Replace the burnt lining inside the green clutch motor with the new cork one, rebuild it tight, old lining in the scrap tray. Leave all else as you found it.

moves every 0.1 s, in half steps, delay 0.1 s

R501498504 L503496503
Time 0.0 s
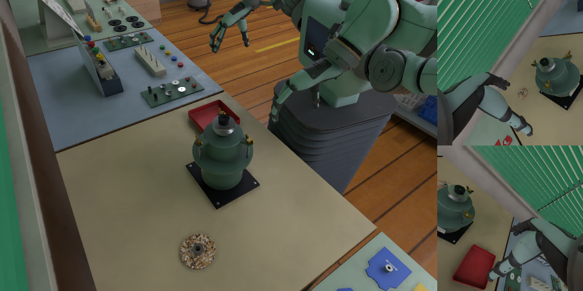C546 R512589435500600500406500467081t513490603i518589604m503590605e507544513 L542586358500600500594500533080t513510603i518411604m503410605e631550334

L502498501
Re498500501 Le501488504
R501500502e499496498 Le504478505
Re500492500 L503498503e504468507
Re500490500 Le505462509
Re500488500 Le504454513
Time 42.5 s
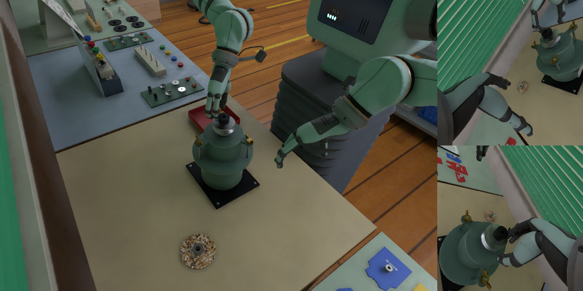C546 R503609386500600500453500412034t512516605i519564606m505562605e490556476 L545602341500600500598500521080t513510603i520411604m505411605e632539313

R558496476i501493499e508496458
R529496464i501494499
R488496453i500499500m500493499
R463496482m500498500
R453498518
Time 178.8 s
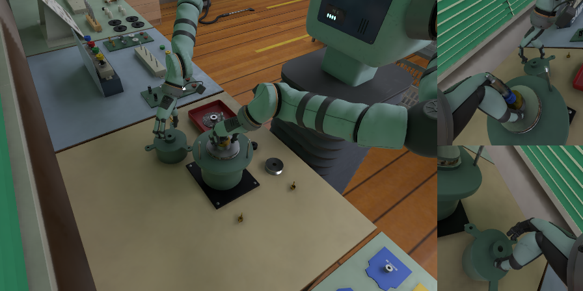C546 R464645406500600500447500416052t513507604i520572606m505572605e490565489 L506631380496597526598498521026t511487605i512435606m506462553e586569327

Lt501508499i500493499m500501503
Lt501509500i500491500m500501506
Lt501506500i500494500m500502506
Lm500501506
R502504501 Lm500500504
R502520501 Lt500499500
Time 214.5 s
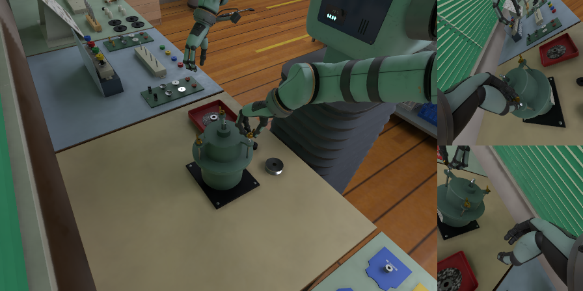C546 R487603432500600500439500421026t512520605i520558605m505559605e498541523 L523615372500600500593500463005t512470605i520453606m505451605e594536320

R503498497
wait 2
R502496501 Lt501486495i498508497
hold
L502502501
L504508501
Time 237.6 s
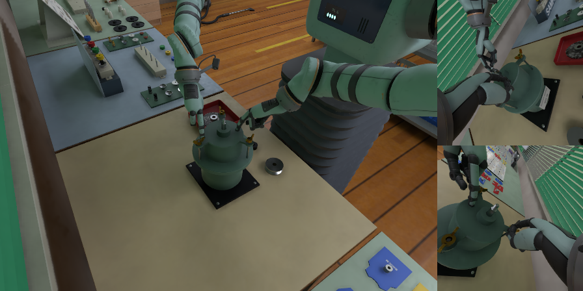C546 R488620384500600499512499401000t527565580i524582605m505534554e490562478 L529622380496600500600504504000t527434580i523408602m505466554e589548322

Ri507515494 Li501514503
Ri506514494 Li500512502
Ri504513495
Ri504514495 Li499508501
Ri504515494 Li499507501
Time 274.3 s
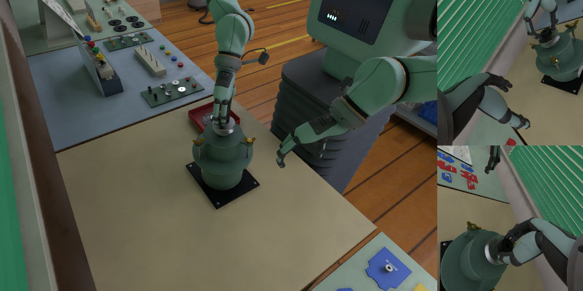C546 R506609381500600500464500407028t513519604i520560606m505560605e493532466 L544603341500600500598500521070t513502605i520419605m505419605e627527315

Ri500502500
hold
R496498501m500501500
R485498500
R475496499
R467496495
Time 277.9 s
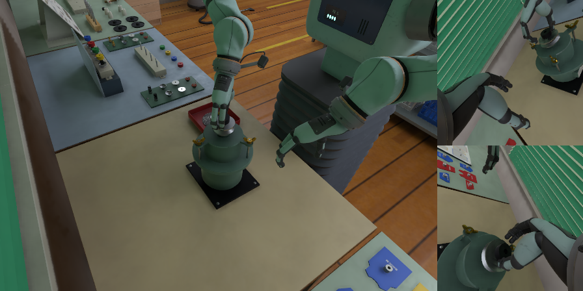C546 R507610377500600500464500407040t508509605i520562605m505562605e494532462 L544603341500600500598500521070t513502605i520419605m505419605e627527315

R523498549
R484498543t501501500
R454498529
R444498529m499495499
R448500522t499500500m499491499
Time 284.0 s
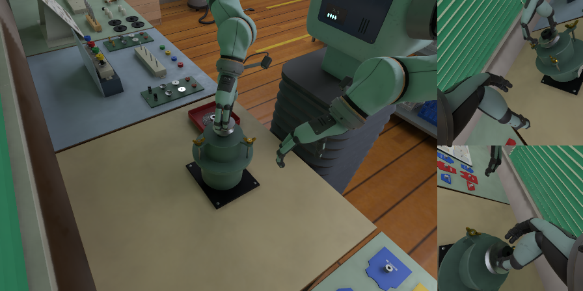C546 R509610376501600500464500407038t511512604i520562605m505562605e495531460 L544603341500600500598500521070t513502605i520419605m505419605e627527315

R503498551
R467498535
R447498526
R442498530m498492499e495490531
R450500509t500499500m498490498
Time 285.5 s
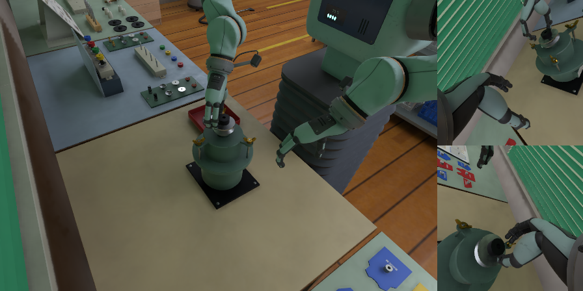C546 R503610378500600500464500407036t511514604i520562605m506562606e494530463 L544603341500600500598500521070t513502605i520419605m505419605e627527315

R548496500t505506500
R537498539t503507500
R504498549t501502500
R467498535
R448498528e493492531
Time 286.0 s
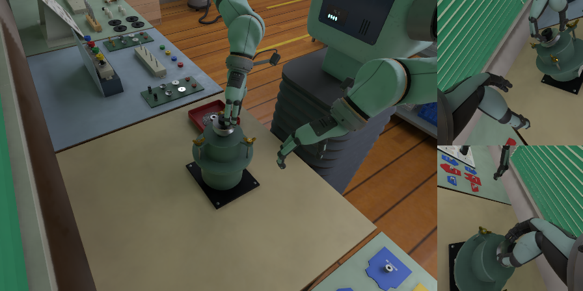C546 R512610381500600500464500407034t513517604i520562605m506564606e494530464 L545603340500600500598500521070t513502605i520419605m505419605e627527315

R443500532m498493498e493490533
R450500507m498490498
R465498469i498490500m499497499
R499498456i500496500
R535496471i500499500m500501500
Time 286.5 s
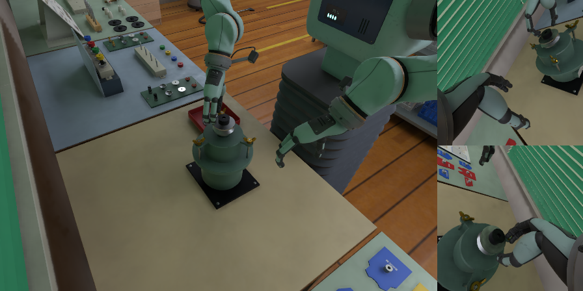C546 R500610382501600500464500407033t513516604i520563605m505561605e493529467 L544603341500600499598500521070t513502605i520419605m505419605e627527315

R552496478i500501500
R556496477i500501500
R547496503
R534498542t502506500
R502498549t500502500
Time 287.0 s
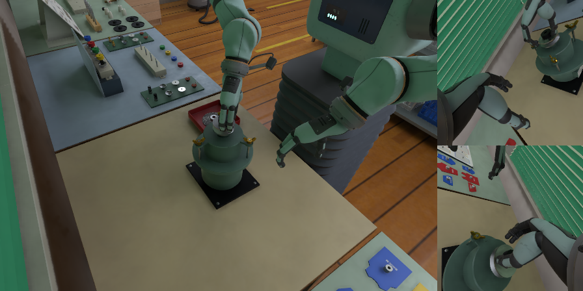C546 R511610377500600500464500407035t512515605i520562605m505562605e496530460 L544603341500600500598500521070t513502605i520419605m505419605e627527315

R466496533e492494530
R448498528t500499500e494490529
R445500531m498492499
R452500508m499491499
R465498469i498490500m500497500
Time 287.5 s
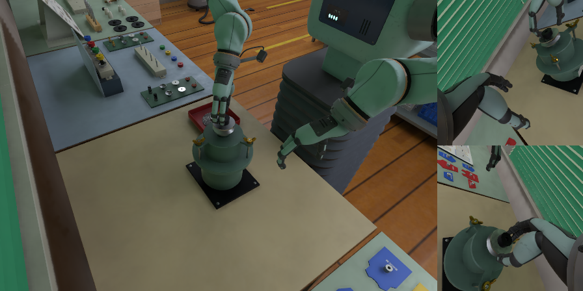C546 R504610385500600500465500406039t513516605i522571606m506565605e493528469 L545603340500600500598500521070t513502605i520419605m505419605e627527315

R497496457i499496500m500499500
R535496471i500499500m500501500
R552496478
R553496475
R547496503t504506500i500501500
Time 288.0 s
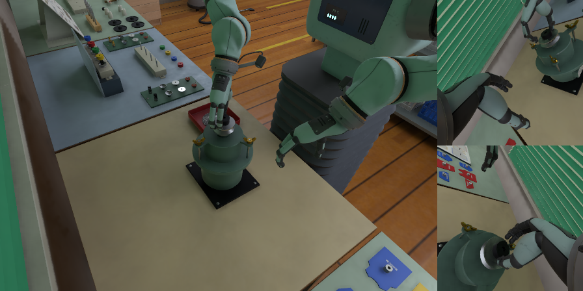C546 R506610378500600500464500407039t509511605i520562605m505562605e495529461 L544603341500600500598500521070t513502605i520419605m505419605e627527315

R536498543t503507500
R503498551t501502500
R466498533
R447498526e494490529
R445500531m498491499
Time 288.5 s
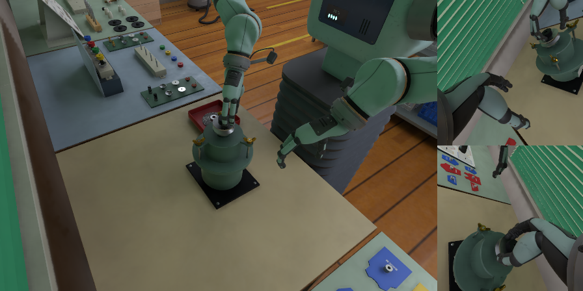C546 R510610383500600499465500406037t513516605i520563605m507570606e494529465 L545603341500600500598500521070t513502605i520419605m505419605e627527315

R450500507i498494499m499490498
R463498467i498490499m500497499
R497496457
R535496471i500499500m500502501
R554496477
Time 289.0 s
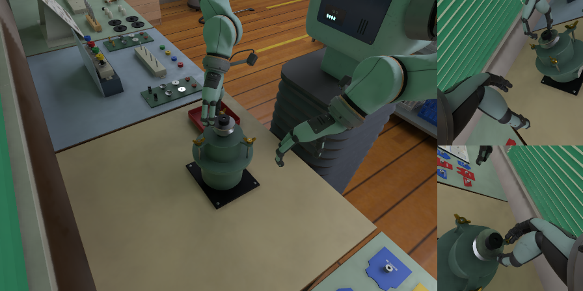C546 R500610380501600500464500407033t513516605i520562605m505561605e495528464 L544603342500600499598500521070t513502605i520419605m505419605e627528315

R554496477i500501501
R529496498t507506500i500501500
R488498531t503507499
R478500536t501502500
R488500522
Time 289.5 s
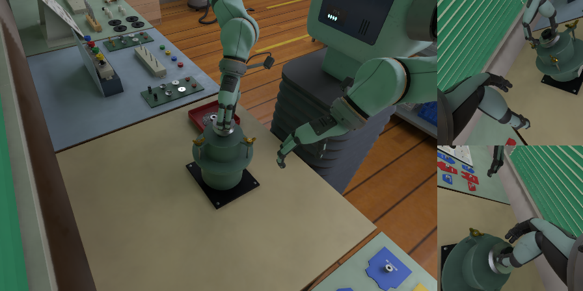C546 R508610378500600500464500407034t513516604i520562605m505563606e495529462 L545603341500600500598500521070t513502605i520419605m505419605e627528315

Rt499499500
Rt499501500m500498499
Rt499505500i500496500m500494500
Rt500505500
Rt500505500i500496500m500495500
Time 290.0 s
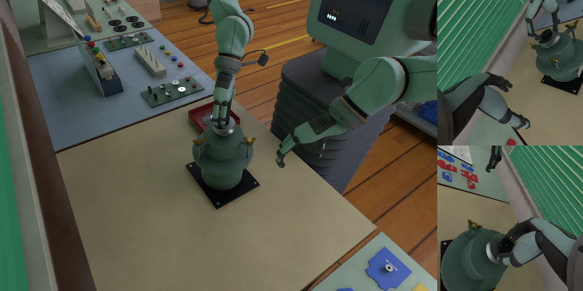C546 R506610381500600500464500407031t512518604i520562605m505561605e494529464 L544603341500600500598500521070t513502605i520419605m505419605e627528315

Rt500505500i500496500m500500499
Rt500502500i500501500
Rt500504499i500498500m500496499
Rt501509497i499495499m500492498
Rt501510497i499494499
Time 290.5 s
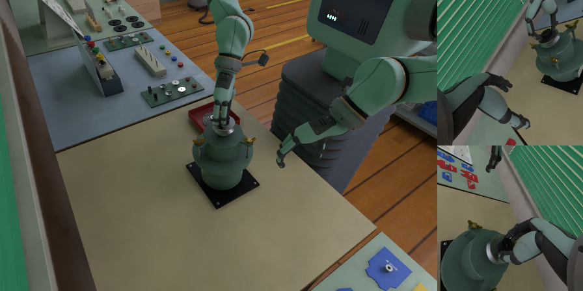C546 R506610381500600500464500407024t513523604i520559605m505559605e494529464 L544603341500600500598500521070t513502605i520419605m505419605e627528315

Ri499494499m500492498
Rt500510498
R501496504
Rt501511497i500494498
Rt501512496m499492497
Rt502519494i499490498m499488496
R501496502t502523492i498489497m499486495
Ri498489497
Rt502525491i498488497m500486495
R501496502500520500500t502527489i498487496m500485494
R501496502500546500500t503528489m499484494e511494474
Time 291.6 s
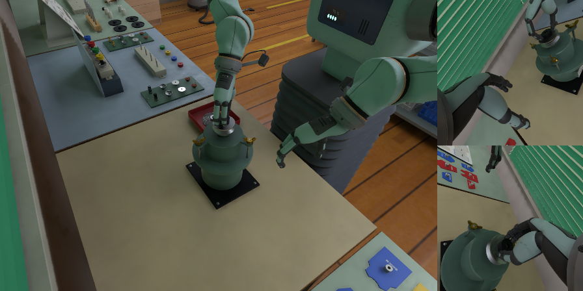C546 R506610380501600500462500407021t513523604i520557605m506557606e494529464 L544603341500600500598500521070t513502605i520419605m505419605e627528315

R499498502501558502500t504528488
R499496504501562502500m499484493
R499496504500562500500
R497496505500562500500
R499496504500562500500t509528489
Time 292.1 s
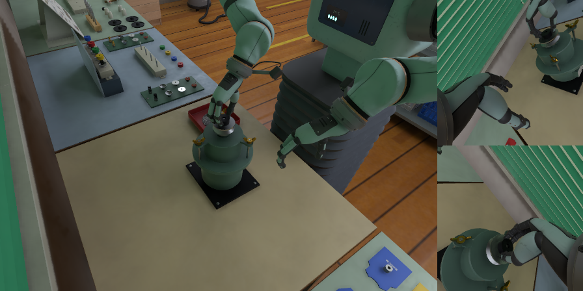C546 R506610380500600500419500441020t508524604i520556605m506556605e499527454 L544603341500600500598500521070t513502605i520419605m505419605e627528315

R502496501500560500500
R504496499500544500500t511527489i498487496m499488495
hold
R502496501500504500500t515527489
hold
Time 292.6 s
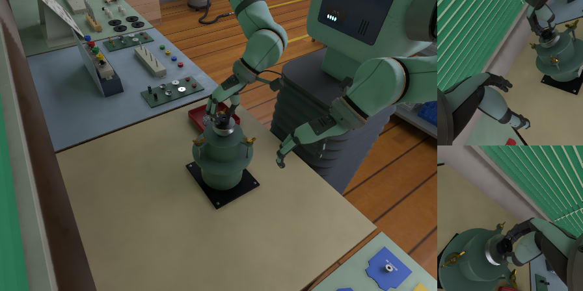C546 R506610381500600500403500474018t505525603i521556605m506555605e505525445 L544603341500600500598500521070t513502605i520419605m505419605e627528315

Rt515525490i497488496
Rt507512497i499495498m499495498
Rt499500500i499500500m500501500
Rt499499500i500501500
Rt500498500i500502500m500501500
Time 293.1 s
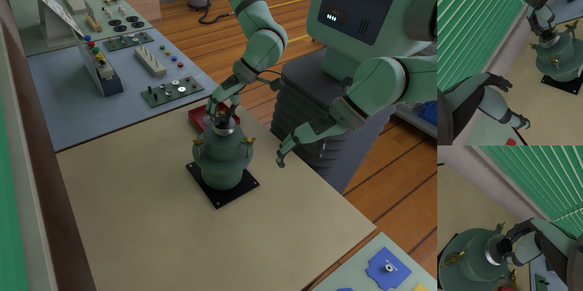C546 R506610381500600500403500474020t504523603i521557605m506556605e505525444 L544603341500600500598500521070t513502605i520419605m505419605e627528315

Rt501498500i500502500m500502500
Rt501497500i500504500m500504500
Rt505490500i500508500m500509499
Rt506492501i500506500m500507500
Rt506495501i499503500m500504500
Rt504499501
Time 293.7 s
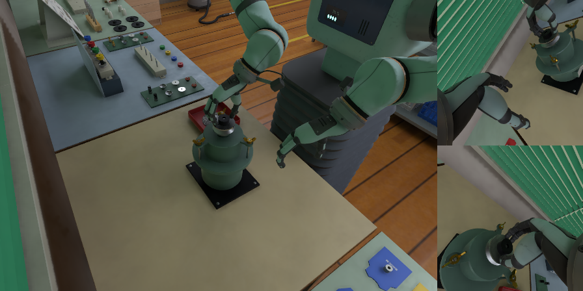C546 R506610380500600500403500474036t508515604i521564605m506564605e505525444 L544603341500600500598500521070t513502605i520419605m505419605e627528315

R501496504t503500500
hold
R501494502t501500500
R501494502t501499500i500502500m500501500
R501482504t500493500i500507500m500507500
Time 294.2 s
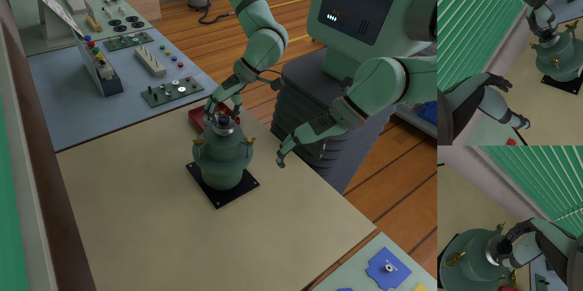C546 R506610380500600500403500474038t512514604i520564605m506565605e505524444 L544603341500600500598500521070t513502605i520419605m505419605e627528315

R500464508t500489500i500511500m500511500
R498458528500494500500
R494462556500488500500
R491468582500486500500
R488476600500484500500
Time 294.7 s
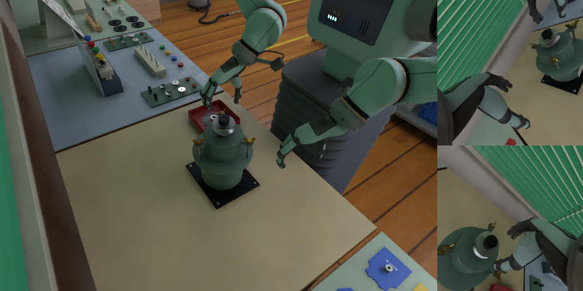C546 R505601388500600500405500468059t512503604i520575605m506575605e503518452 L544603341500600500598500521070t513502605i520419605m505419605e627528315

R489482608500482500500
R489486608502482499500
R488490606502482499500
R489492602502482499500e492500619
R492494584502486499500
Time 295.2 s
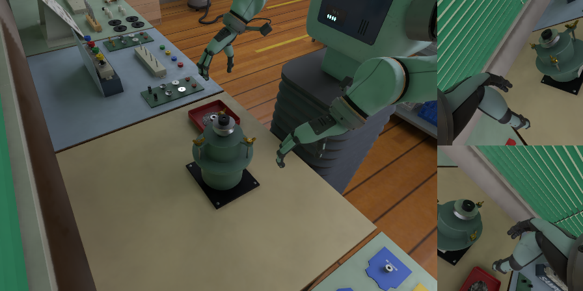C546 R502598417500600499412500453060t512503604i520575605m506576605e496514482 L544603341500600500598500521070t513502605i520419605m505419605e627528315

R495496560500490500500
R498498534
hold
R500498500502500499500
R502498499
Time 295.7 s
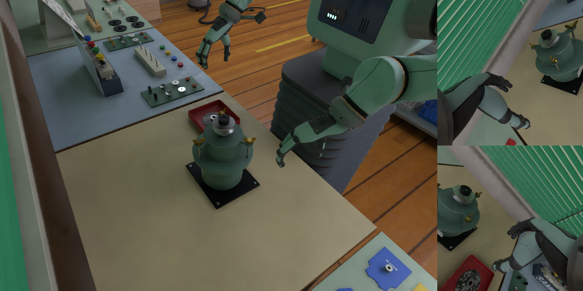C546 R501597428500600499415500447060t512503604i520575605m506576605e497515500 L544603341500600500598500521070t513502605i520419605m505419605e627527315

hold
hold
hold
hold
hold
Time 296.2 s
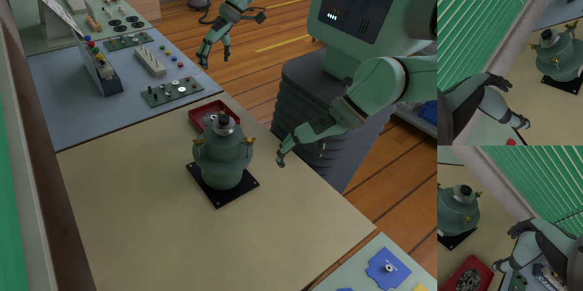C546 R501597428500600500415500447060t512503604i520575605m506576605e497515500 L544603341500600500598500521070t513502605i520419605m505419605e627527315

hold
hold
hold
hold
hold
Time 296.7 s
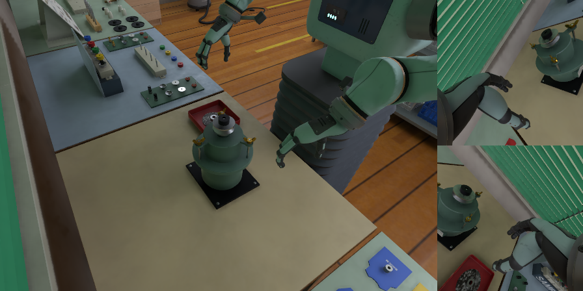C546 R501597427500600500415500447060t512503604i520575605m506576605e497515500 L544603341500600500598500521070t513502605i520419605m505419605e627527315

hold
hold
hold
hold
hold
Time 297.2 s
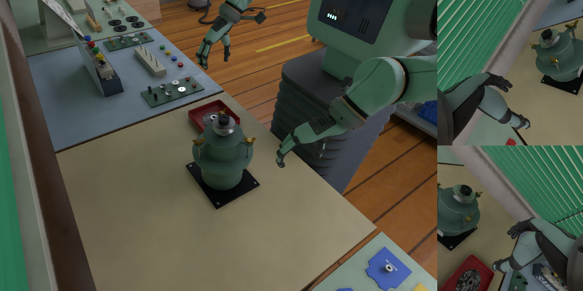C546 R501597428500600500415500447060t512503604i520575605m506576605e497515500 L544603341500600500598500521070t513502605i520419605m505419605e627527315

done
